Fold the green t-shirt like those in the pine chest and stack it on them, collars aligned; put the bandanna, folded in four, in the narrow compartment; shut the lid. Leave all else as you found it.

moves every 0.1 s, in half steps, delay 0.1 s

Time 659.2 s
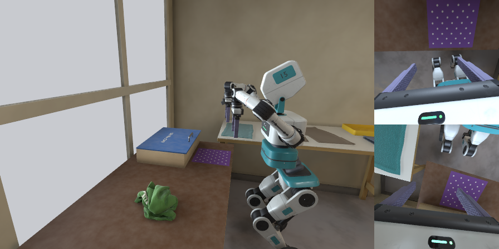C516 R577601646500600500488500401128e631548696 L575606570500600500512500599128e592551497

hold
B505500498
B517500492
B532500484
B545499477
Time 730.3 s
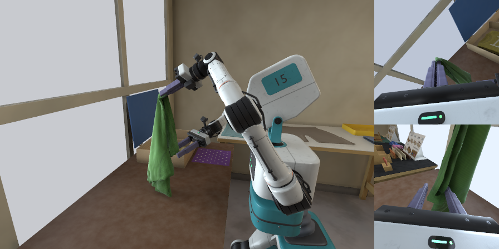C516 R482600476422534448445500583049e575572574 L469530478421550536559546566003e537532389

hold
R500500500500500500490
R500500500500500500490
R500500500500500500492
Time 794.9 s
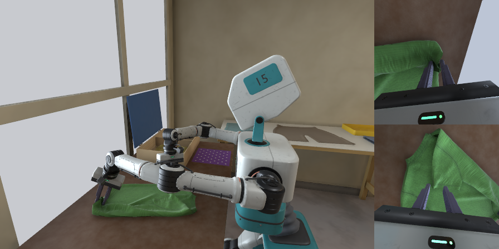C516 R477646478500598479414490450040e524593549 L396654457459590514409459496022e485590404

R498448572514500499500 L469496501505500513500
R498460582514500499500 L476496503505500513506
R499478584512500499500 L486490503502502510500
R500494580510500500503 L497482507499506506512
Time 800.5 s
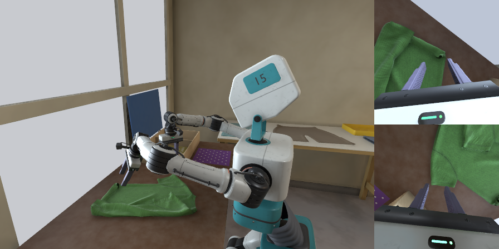C516 R475634520500600500414500448048e542583551 L415641486455588516466466588072e477575407

L506506488479526505504
L504506491479528505500
L505508493479528507504
L505510493479526507500
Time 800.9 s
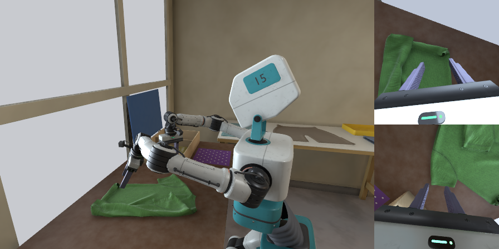C516 R475634520500600500414500448048e542583551 L416643484454588512487480597080e477574407

L503508493479526507504
L501508496479528507500
L499512496481526506500
L495526497489514505500
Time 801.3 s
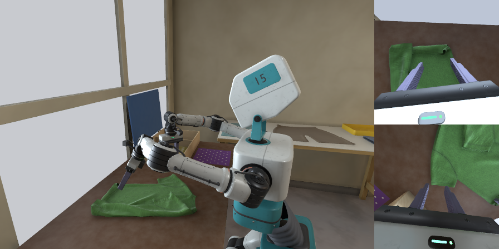C516 R475634520500600500414500448048e542583551 L417644482451587507509496600084e477574408

L492538500496504501500
L488542503
L486540503
L478524503501500504500e499510513
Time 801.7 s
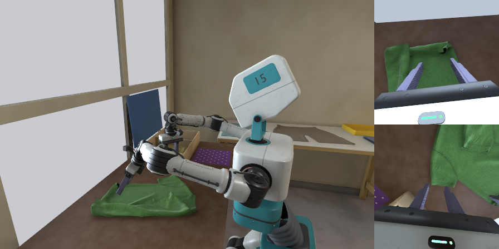C516 R475634520500600500414500448048e542583551 L414653482451587506513500599084e477577410

L472510502501500506500
L464500502501500506500
L457502500501500506500
L453500500501500506500
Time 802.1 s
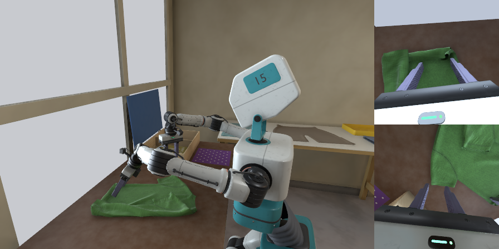C516 R475634520500600500414500448048e542583551 L407655483448585507513500599084e476580413

L453500500501500506500
L451500501502500508500
L449502501500500508500
L449502503500500510500
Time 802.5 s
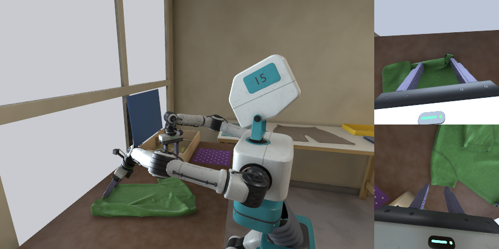C516 R475634520500600500414500448048e542583551 L397655483444582507513500599084e476584416

L451502503502500510500
L459500501502500508500
L472498502502500508490
L487492507
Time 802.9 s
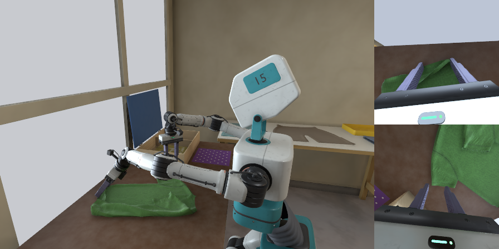C516 R475634520500600500414500448048e542583551 L387655483439579508513500599084e477589422

L498484511502500502490
L507468523504502499490
L511456530504502499476
L517446537504502499500
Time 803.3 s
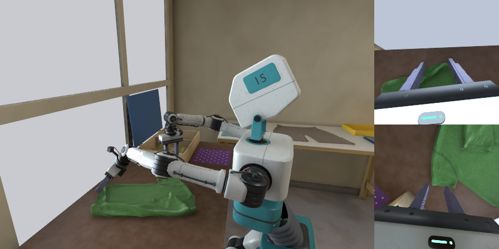C516 R475634520500600500414500448048e542583551 L387649488438578510514498599073e478587424

L519444539504500499500
L514466526
L504488509
hold
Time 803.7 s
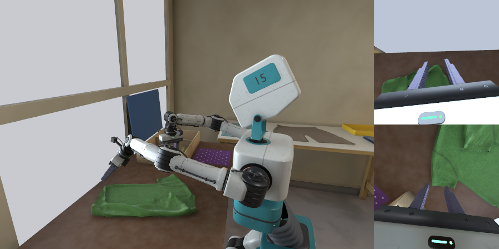C516 R475634520500600500414500448048e542583551 L390641493438578512514496599050e480584428

hold
hold
hold
R501540504 L517522511499492496494
R504576507 L533542521496484491488
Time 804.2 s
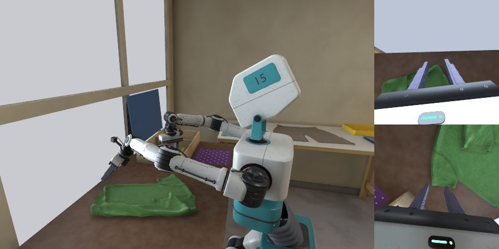C516 R475634520500600500414500448048e542583551 L390642493439578511513496599050e480584428

R502580510500502500500 L532544522493482489500
R501560506 L522534514494482491500
R502546502 L513528505495488495500
R500538502 L509528502
